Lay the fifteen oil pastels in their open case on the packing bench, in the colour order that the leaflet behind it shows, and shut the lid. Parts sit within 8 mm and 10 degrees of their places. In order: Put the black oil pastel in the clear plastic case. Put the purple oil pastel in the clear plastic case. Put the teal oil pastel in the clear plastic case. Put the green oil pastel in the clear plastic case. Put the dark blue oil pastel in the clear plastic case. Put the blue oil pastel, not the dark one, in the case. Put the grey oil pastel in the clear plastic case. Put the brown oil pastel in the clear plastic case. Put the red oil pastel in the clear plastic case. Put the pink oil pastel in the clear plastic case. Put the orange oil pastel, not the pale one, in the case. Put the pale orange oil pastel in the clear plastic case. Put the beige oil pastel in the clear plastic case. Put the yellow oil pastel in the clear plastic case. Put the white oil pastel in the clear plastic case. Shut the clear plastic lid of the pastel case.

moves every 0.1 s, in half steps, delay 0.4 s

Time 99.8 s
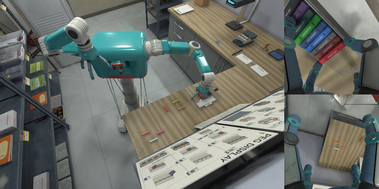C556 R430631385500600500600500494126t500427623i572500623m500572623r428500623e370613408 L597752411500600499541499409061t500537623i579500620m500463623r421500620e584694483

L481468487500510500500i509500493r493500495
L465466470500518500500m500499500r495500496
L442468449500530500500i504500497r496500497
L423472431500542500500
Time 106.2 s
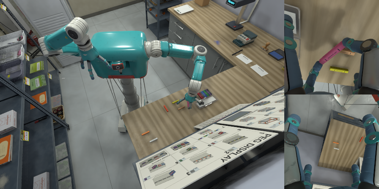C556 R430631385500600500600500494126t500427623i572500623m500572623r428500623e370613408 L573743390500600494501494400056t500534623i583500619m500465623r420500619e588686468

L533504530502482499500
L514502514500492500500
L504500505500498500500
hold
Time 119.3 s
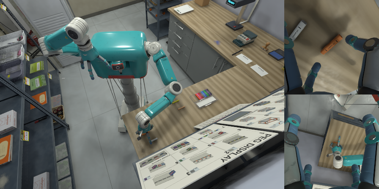C556 R430631385500600500600500494126t500427623i572500623m500572623r428500623e370613408 L486746337500600500409500459068t500541623i593500611m500460623r404500608e536697389

L501522502
L501528502
L501528502t500498500m500502500
L500522500t500495500m500505500
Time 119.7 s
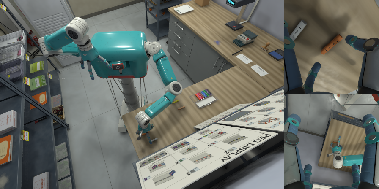C556 R430631385500600500600500494126t500427623i572500623m500572623r428500623e370613408 L486746337500600500409500459068t500541623i593500611m500460623r404500608e536698389

L500512500
Lt500495500m500505500
L500498503t500498500m500503500
Lt500494499i501500499m500508499r503500503
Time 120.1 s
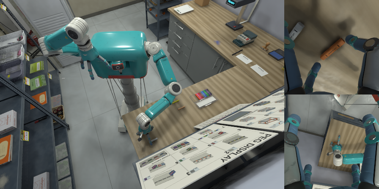C556 R430631385500600500600500494126t500427623i572500623m500572623r428500623e370613408 L486753336500600500409500459066t500540623i593500611m500460623r404500608e535700390

Li498500502m500509498r505500504
Lt500493498i496500503m500509498r505500504
L501486502i496500503m500509498r505500504
L503470503r505500504
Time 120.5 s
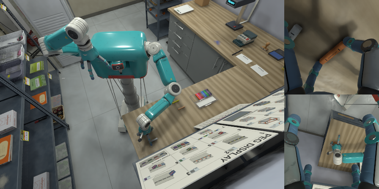C556 R430631385500600500600500494126t500427623i572500623m500572623r428500623e370613408 L486754336500600500409500459058t500536623i593500611m500464623r404500608e535700390

L516460513500492500500i496500503r505500504
L533460525500484500500i496500503r506500504
L560462541498474501500e565502532
L581464558498466501500i499500501e585504549
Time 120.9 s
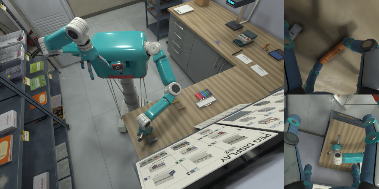C556 R430631385500600500600500494126t500427623i572500623m500572623r428500623e370613408 L486752336500600500409500459056t500534623i589500614m500465623r409500613e536699390

L594474567501460502500i501500499r503500501e593502563
L598484569501458502500
L600492571498456501500t500494499r503500502
L601496570498456501500r503500502
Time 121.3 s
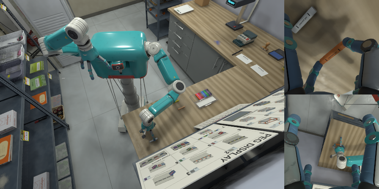C556 R429631384500600500600500494126t500427623i572500623m500572623r428500623e370613408 L496744343500600499416499446056t500534623i586500617m500465623r416500618e549699396

L600496571500456500500
L600496571500456500500
L600498571498458501500
L601498570498458501500
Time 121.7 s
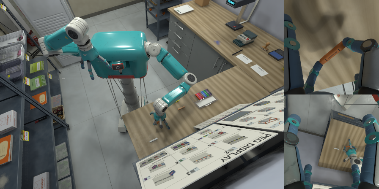C556 R430631385500600500600500494126t500427623i572500623m500572623r428500623e370613408 L517742358499600498437497422056t500535623i584500618m500465623r418500619e569697414

L600498571498456501500e545434605
L600498571498456501500e533406597
L586500561500462500500e518380573
L569502549499470498500e498360535
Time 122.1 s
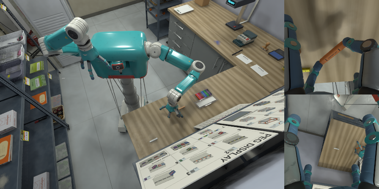C556 R430631385500600500600500494126t500427623i572500623m500572623r428500623e370613408 L539742373499600496465496406056t500535623i583500619m500465623r420500620e584687436

L561504543499474498500e477344506
L564506546500472500500e454340478
L574506553500468500500e445368470
L587504555497464500500
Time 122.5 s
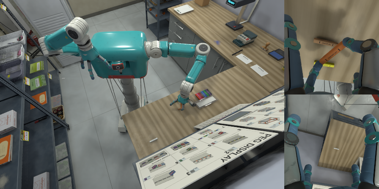C556 R430631385500600500600500494126t500427623i572500623m500572623r428500623e370613408 L558742386499600495495495400056t500535623i583500619m500465623r421500620e588662452

L588506557497462500500
L581508555497466500500
L557506541499476498500
L533502525500486497500
